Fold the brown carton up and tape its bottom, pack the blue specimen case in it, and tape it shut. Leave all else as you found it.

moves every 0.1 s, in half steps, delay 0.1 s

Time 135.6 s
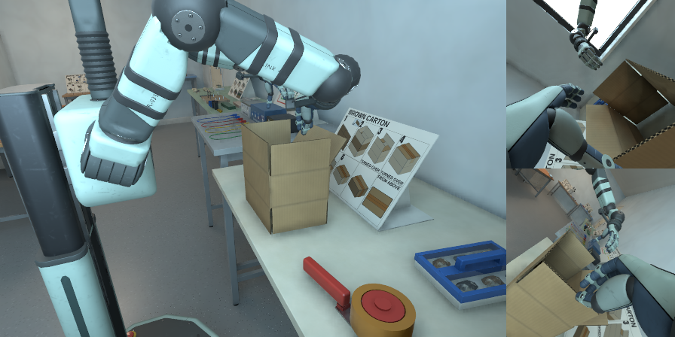C522 R525545427494593536485463592005t513530604i518548605m503548605r490549602e476488358 L514543494514594469460534585081t512527594i518394592m503394594r489398593e430495529

hold
R500500500 L497500500498500499500t501501499
R507506504504500501500 L498500499493502496500
R517514507510500501500 L501502498484502491500
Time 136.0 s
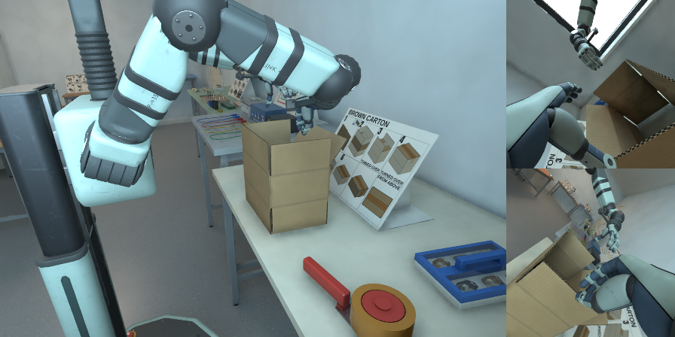C522 R525546427494593537485463592005t513530604i518548605m503548605r490549602e476488358 L514543494514594468460535585081t513531589i518390590m503389591r489389588e430496529

R529524512514500502500 L506504500474500487500
R535530515519500503500 L508506499468500485500
R535536512519502503500 L508512499469502486500
R529540510514502502500 L507518498474502487500
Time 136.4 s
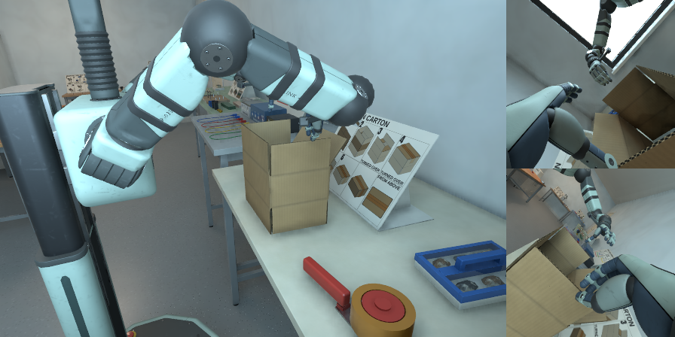C522 R532551430492588547486452587005t513530604i518548605m503548605r490549602e484496357 L516544493522584451465554577081t513531589i518390590m503389591r489389588e431503535

R516544506510500501500 L501530498483500493500
R505546504 L496542499491500495500
R499538502 L496538499
R497528500 L496530499
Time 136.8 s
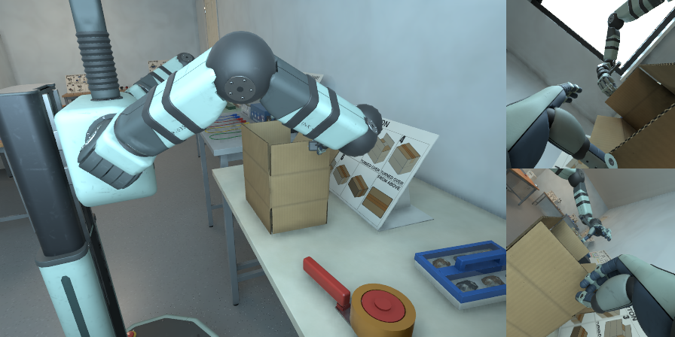C522 R536561431492585552487447584005t513530604i518548605m503548605r490549602e491505357 L517552493526577442469564570081t513531589i518390590m503389591r489389588e433512539

R497514500
L498504499
R496500499
hold
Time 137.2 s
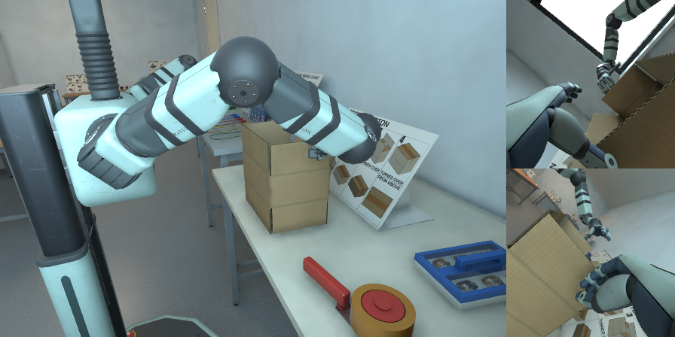C522 R536564431492585552487448584005t513530604i518548605m503548605r490549602e492507358 L517554493526577442469564570081t513531589i518390590m503389591r489389588e434514540

hold
Re500514482
Re498522463
Re498526460
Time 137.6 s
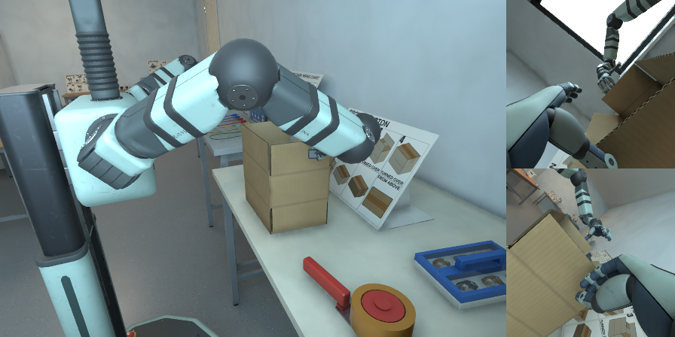C522 R536564431492585552487448584005t513530604i518548605m503548605r490549602e492507357 L517555493526577442469564570081t513531589i518390590m503389591r489389588e434514540

Re499526467
R497498500502500501500e500528473
Re500528476
Re500530476
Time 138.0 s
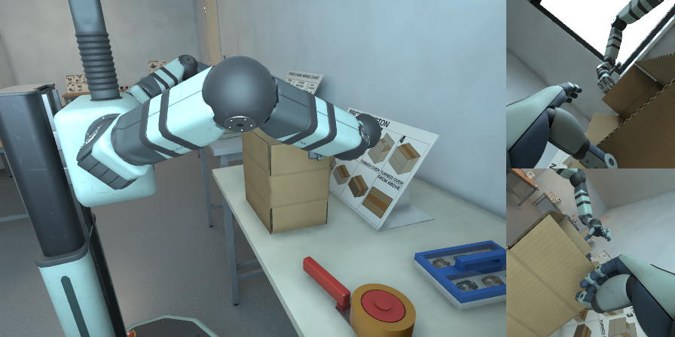C522 R536564431492585552488447584005t513530604i518548605m503548605r490549602e491512349 L517554493526577442469564570081t513531589i518390590m503389591r489389588e434514540

R497496500501500498500e500530479
R496496502e502530483
Re503530487
Re505534488
